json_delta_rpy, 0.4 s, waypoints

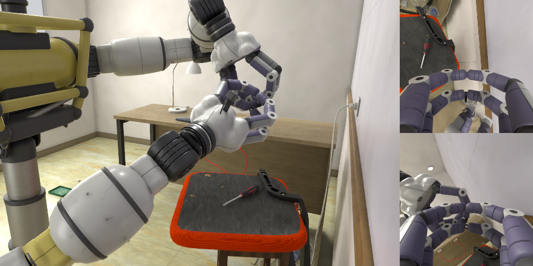R 767 136 1122, 38 89 24, 84 -22 -50, 0, tips 29 -12 210, 29 11 210, -29 15 211, -29 -16 211. L 775 229 1099, 53 12 -84, 84 -21 50, 0, tips 29 13 210, 29 -10 210, -29 -15 211, -29 13 211. Camera 888 -740 1274, -30 91 -28, 95 32 1

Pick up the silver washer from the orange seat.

{"right": {"position": {"x": 0.1, "y": -0.1, "z": 0.0}, "rotation": {"roll": -0.1, "pitch": 0.1, "yaw": 0.1}, "thumb": {"thumb_x": 0.0, "thumb_y": 0.5, "thumb_z": 0.1}, "index": {"index_x": 0.0, "index_y": -1.6, "index_z": -0.9}, "middle": {"middle_x": 0.0, "middle_y": -4.0, "middle_z": -1.7}, "ring": {"ring_x": 0.0, "ring_y": 4.6, "ring_z": -1.6}}, "left": {"position": {"x": -2.7, "y": -6.8, "z": -2.2}, "rotation": {"roll": 0.1, "pitch": -0.1, "yaw": -0.1}, "thumb": {"thumb_x": 0.0, "thumb_y": -0.3, "thumb_z": -0.8}, "index": {"index_x": 0.0, "index_y": 2.1, "index_z": -1.0}, "middle": {"middle_x": 0.0, "middle_y": 3.8, "middle_z": -1.6}, "ring": {"ring_x": 0.0, "ring_y": -3.8, "ring_z": -1.9}}}
